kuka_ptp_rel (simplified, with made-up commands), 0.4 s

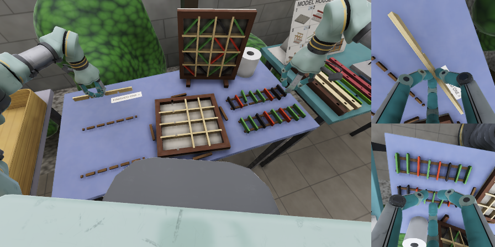R joints 87 49 -82 83 -132 117 84, 552 -347 178, 0 0 -100, 0 100 0, 20, tips 0 -18 147, 16 9 146, -16 9 146. L joints 77 50 -84 67 -127 99 5, 569 428 68, 1 0 -100, 95 32 1, 1, tips 0 12 146, 5 -5 145, -5 -5 146. Torso joints 378. Base. Camera 96 5 599, 54 4 -84, 7 -100 0

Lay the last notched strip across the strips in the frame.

R: GRIP(20.3)
L: PTP_REL {A1 0.96, A2 -2.01, A3 -2.96, A4 16.29, A5 -1.35, A6 -0.60, A7 -7.13}
L: GRIP(29.8)
